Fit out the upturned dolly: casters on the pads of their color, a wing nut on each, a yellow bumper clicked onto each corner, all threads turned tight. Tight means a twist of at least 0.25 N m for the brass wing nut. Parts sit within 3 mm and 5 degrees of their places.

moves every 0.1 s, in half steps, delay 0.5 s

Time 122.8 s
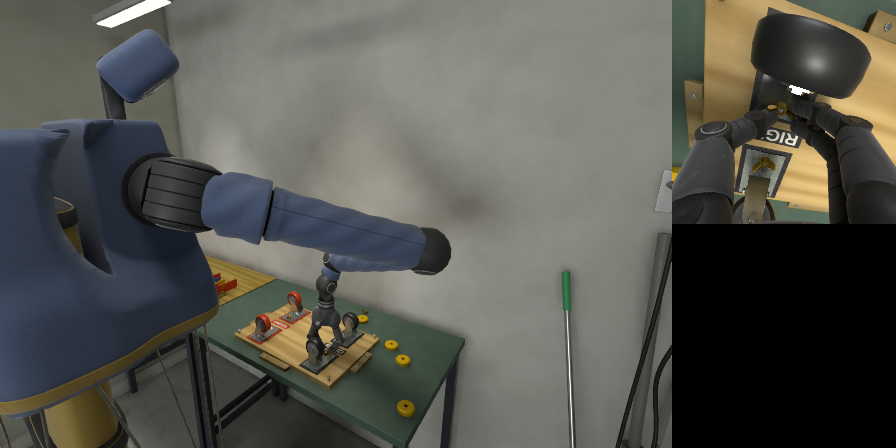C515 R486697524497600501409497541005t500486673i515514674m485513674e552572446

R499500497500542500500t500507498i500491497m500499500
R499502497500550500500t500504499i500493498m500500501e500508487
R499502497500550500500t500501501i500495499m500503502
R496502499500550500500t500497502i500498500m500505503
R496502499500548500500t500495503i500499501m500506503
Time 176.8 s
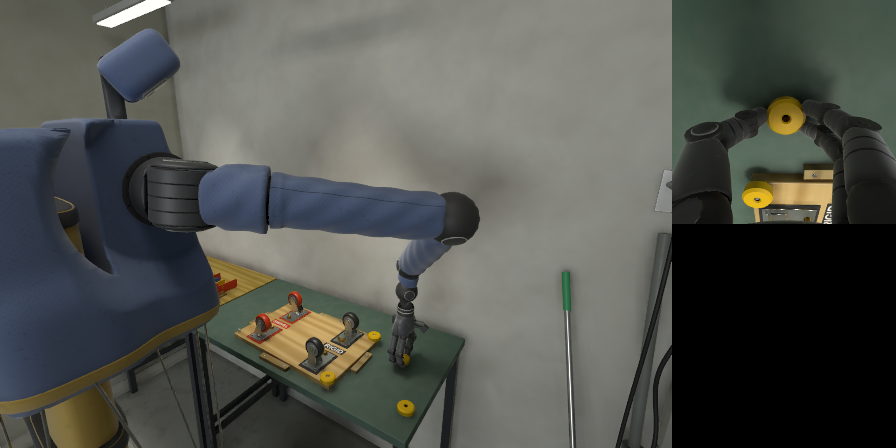C515 R557697519500600500438500422042t500468676i515532678m485533678e561544432

R472376524511506498500
R456386533520512497500
R438400545529518498500e502474449
R420436560535522498500e501496462
R406470574540522500500e502524477
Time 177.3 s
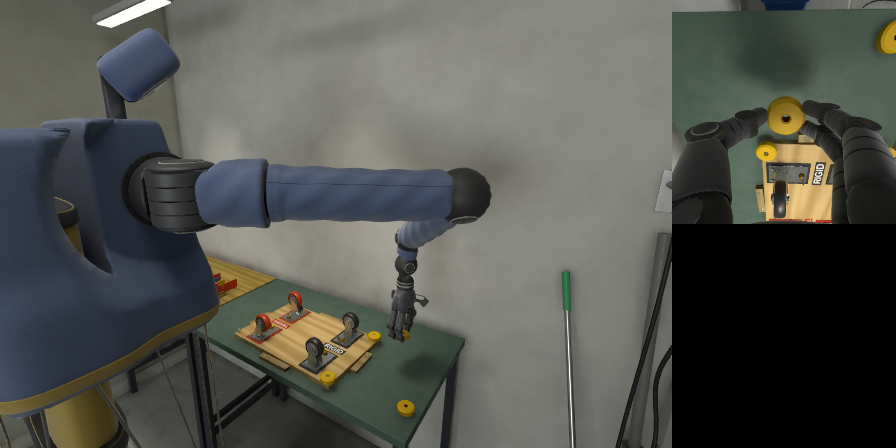C515 R555669521500600502437502422042t500468676i515532678m485533678e562529424

R400492580542524501500
R400498580544524501500
R398502580544522503500e500560504
R398502580540522506500e498558523
R397500581531520509500e493554553
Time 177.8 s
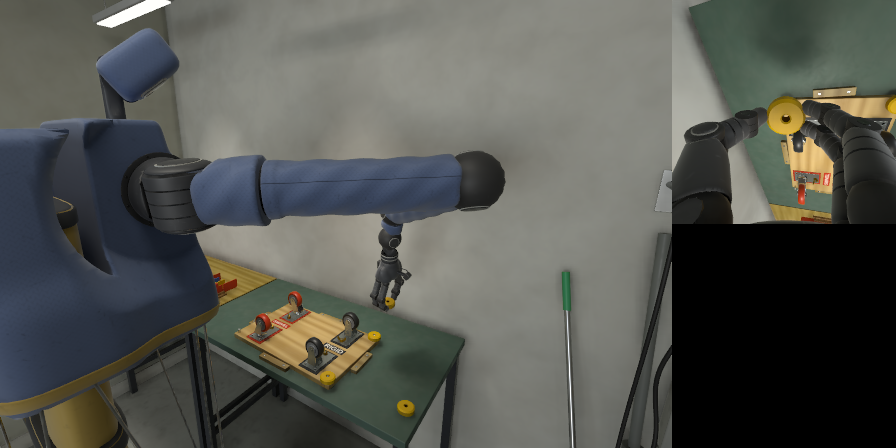C515 R538649534505596528426522436042t500468676i515532678m485533678e563525414

R397500583521520512500e493546576
R398500586514520514500e484536601
R398500586508520514500e478528618
R399498584501518515500e471520626
R399498582496518516500
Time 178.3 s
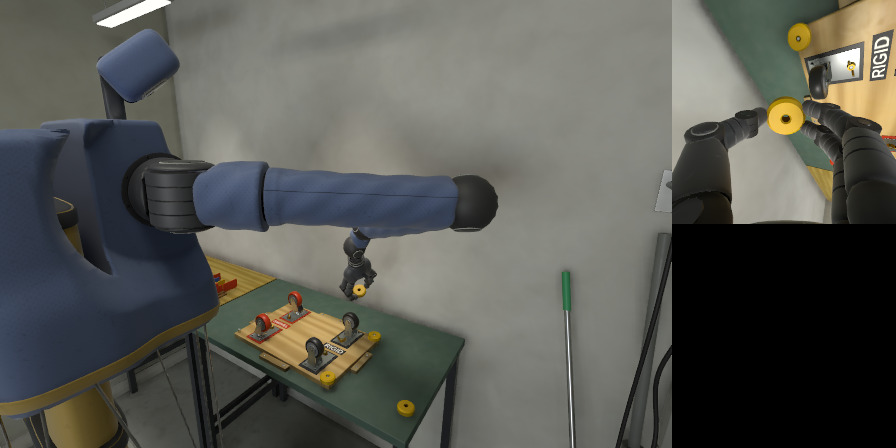C515 R513649556511582556414536464042t500468676i515532678m485533678e562538422

R407496579488520515500e449520639
R407494579481520516500e440510644
R412492576475518516500e429492646
R418494572471518515500
R418494572467518513500
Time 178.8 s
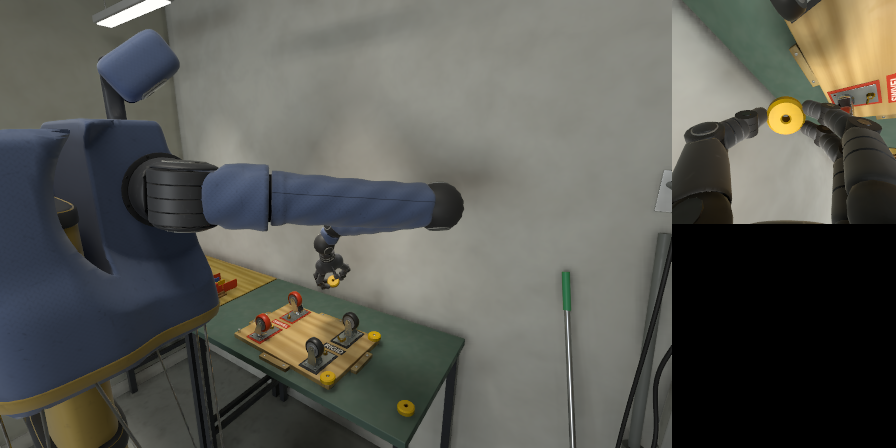C515 R488649578510581558405525481042t500468676i515532678m485533678e555544455

R418494572468520512500
R418494572468520512500
R419506570466520511500e384498623
R424520568467518509500
R430542562472516507500e377506602
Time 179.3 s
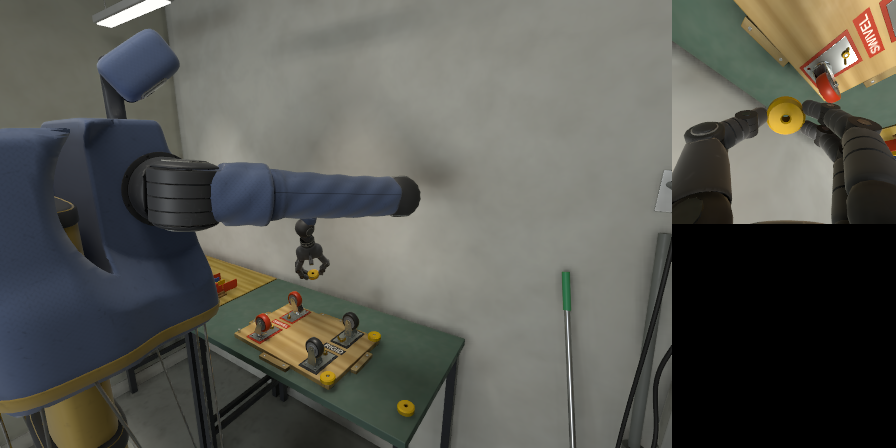C515 R465649597506593537401509494042t500468676i515532678m485533678e536544492

R441576549477514504500e379492590
R459604536484510503500e393500571
R475618523e422538544
R488618510500502500500e447568523
R495614502
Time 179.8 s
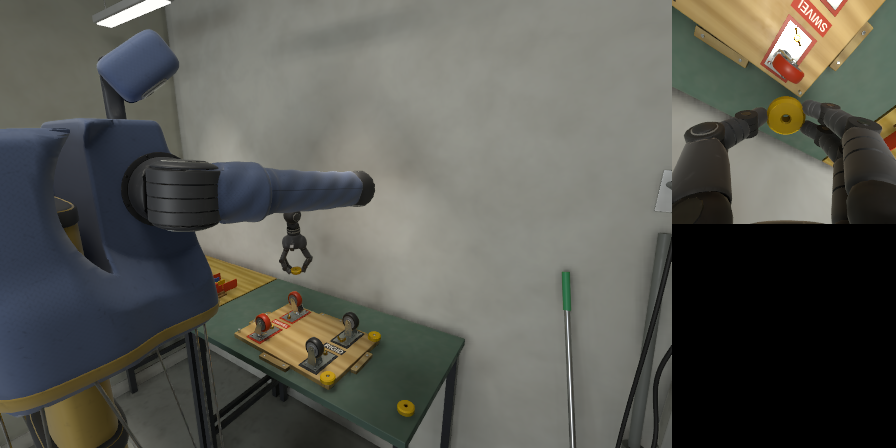C515 R445654615500600508401500510042t500468676i515532678m485533678e506544523

R500586500503500499500
R499544497
hold
hold
hold
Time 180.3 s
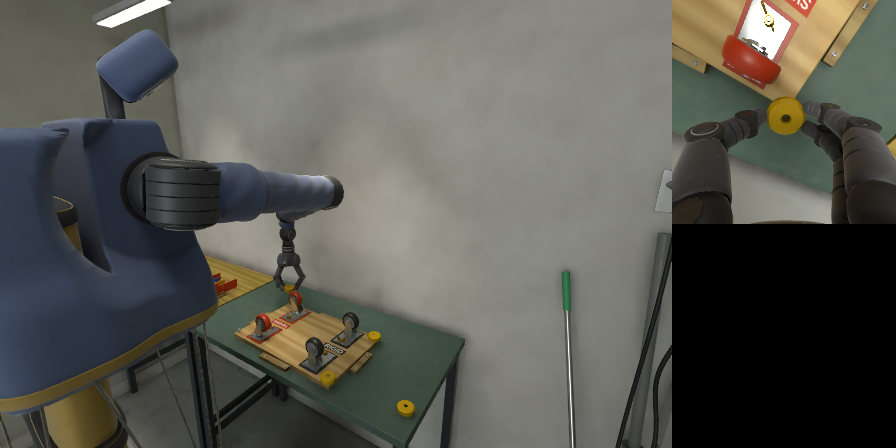C515 R438684620499600499401499515042t500468676i515532678m485533678e486553533

hold
hold
R500498500
hold
R501498498
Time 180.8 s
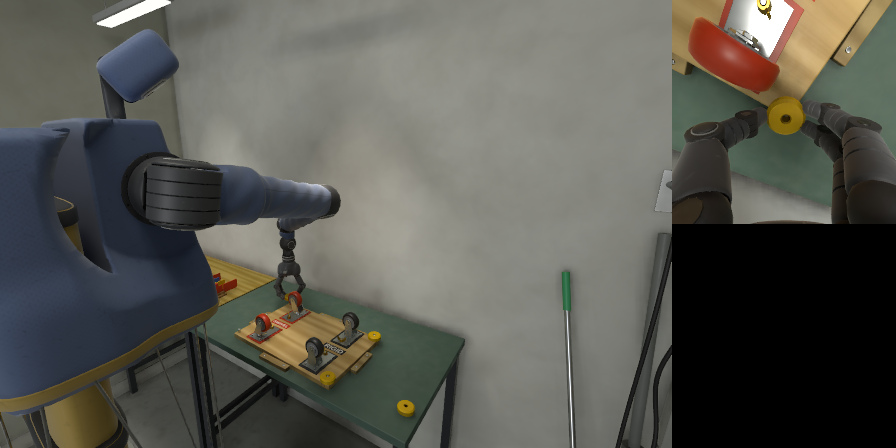C515 R438689620500600500401500515042t500468676i515532678m485533678e485557533

R499498497
hold
R496498499
R496506500
R494514500
R494520498
